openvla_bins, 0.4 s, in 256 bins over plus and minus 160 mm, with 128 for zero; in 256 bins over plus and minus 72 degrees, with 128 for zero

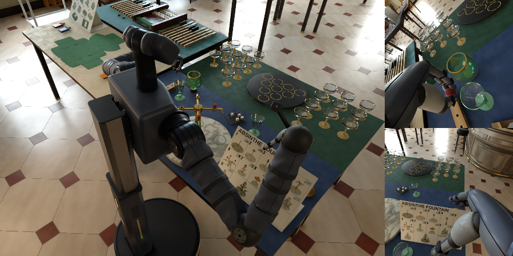R 289 41 928, -29 33 90, 84 -37 41, 96, tips 15 -12 123, 21 106 124, 4 106 125, -13 107 122, -28 104 102. L -96 -369 1771, -2 70 71, -74 47 -48, 8, tips 15 -35 124, 24 -56 125, 6 -61 125, -10 -42 56, -22 -42 51. Base. Camera 1193, 2 -72 -70

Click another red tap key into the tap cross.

128 128 128 128 128 128 255 128 128 128 128 128 128 128 128 128 128 128 128 128 128 128 138 149 47 127 165 164 0 128 128 128 128 128 128 128 128 128 128 128 128 128 128 128 128 128 128
